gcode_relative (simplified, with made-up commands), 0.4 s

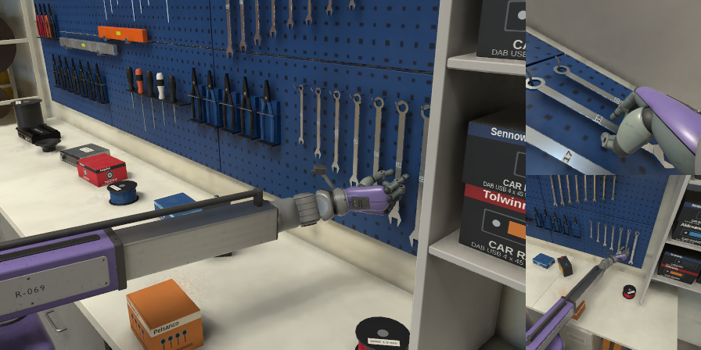R 221 993 1230, -4 97 24, 100 5 0, 11, tips 15 26 122, 15 68 123, 6 37 87, -9 31 78, -18 32 70. Camera 896 107 1646, -75 55 -35, 60 80 -3

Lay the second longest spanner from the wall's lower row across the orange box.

G91 G1 X0.1 Y0.5 Z0.0 A0.0 B0.0 C0.0 S1.2
M100 (thumb) 0.2 7.8 -0.2
M100 (index) 1.3 -6.8 -1.3
